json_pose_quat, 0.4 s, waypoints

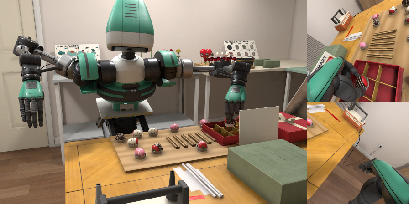R 427 -415 135, 0 0 -100, 100 0 0, 96, tips 15 -12 123, 21 106 124, 4 106 125, -13 107 122, -28 104 102. L 547 304 83, 0 0 -100, -69 72 0, 14, tips 15 -26 124, 15 -67 125, 7 -44 65, -10 -42 58, -22 -41 52. Base. Camera 1442 -349 435, -91 33 -25, 34 94 -1
{"right": {"position": [0.427, -0.415, 0.135], "rotation": [0.000, -0.708, -0.706, 0.000], "gripper": 0.096, "thumb": [0.015, -0.012, 0.123], "index": [0.021, 0.106, 0.124], "middle": [0.004, 0.106, 0.125], "ring": [-0.013, 0.107, 0.122], "little": [-0.028, 0.104, 0.102]}, "left": {"position": [0.547, 0.304, 0.083], "rotation": [0.002, -0.374, 0.927, -0.001], "gripper": 0.014, "thumb": [0.015, -0.026, 0.124], "index": [0.015, -0.067, 0.125], "middle": [0.007, -0.044, 0.065], "ring": [-0.010, -0.042, 0.058], "little": [-0.022, -0.041, 0.052]}, "base": [0.000, 0.000, 0.000]}

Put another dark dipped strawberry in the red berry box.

{"right": {"position": [0.427, -0.415, 0.134]}, "left": {"position": [0.547, 0.310, 0.077], "rotation": [0.002, -0.374, 0.927, 0.001], "gripper": 0.000, "thumb": [0.016, -0.033, 0.123], "index": [0.016, -0.059, 0.123], "little": [-0.021, -0.041, 0.052]}}
